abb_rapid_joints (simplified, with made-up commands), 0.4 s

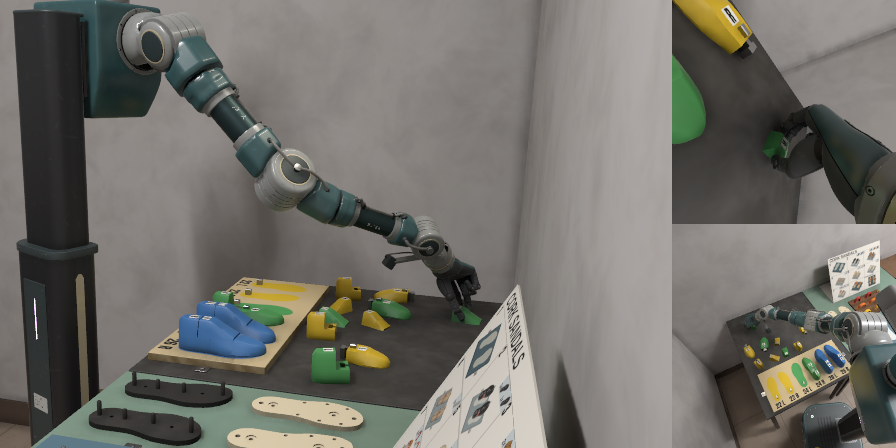R joints 13 40 10 42 62 -30 -74, 486 -624 19, 8 -43 -90, 98 19 0, 27, tips 15 25 124, 24 69 125, 6 67 125, -10 40 63, -21 39 57. Torso joints 814. Base. Camera -842 -1167 511, 81 55 -21, 56 -83 4
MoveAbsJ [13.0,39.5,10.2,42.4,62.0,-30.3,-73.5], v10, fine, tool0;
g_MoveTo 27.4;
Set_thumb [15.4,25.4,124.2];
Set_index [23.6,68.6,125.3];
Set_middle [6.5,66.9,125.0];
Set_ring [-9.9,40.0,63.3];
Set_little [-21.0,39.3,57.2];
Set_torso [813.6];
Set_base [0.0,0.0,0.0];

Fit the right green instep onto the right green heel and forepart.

MoveAbsJ [7.0,42.4,11.8,55.2,54.9,-35.5,-60.1], v150, fine, tool0;
g_MoveTo 12.2;
Set_thumb [17.1,45.3,118.8];
Set_index [22.6,57.8,122.6];
Set_middle [5.4,57.0,121.1];
Set_ring [-9.9,40.0,59.8];
Set_little [-20.9,39.8,53.9];
Set_base [-0.1,0.2,0.0];
